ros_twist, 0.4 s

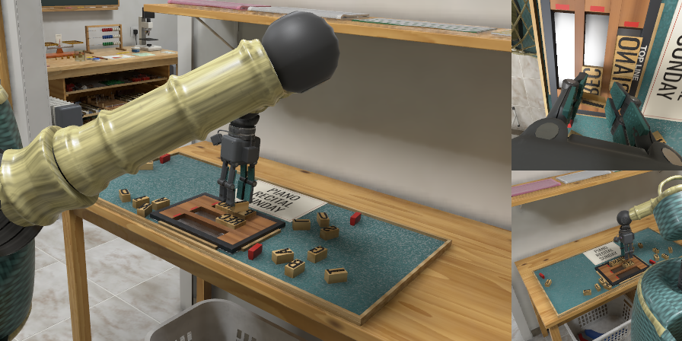R 647 -154 93, -9 -1 -100, 99 -11 -9, 41. Camera -206 -1054 601, 67 66 -34, 71 -70 4

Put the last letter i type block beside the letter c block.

twist: {linear: {x: -0.042, y: 0.127, z: -0.036}, angular: {x: 0.01, y: 0.07, z: 0.44}}
gripper: {position: 0.031}
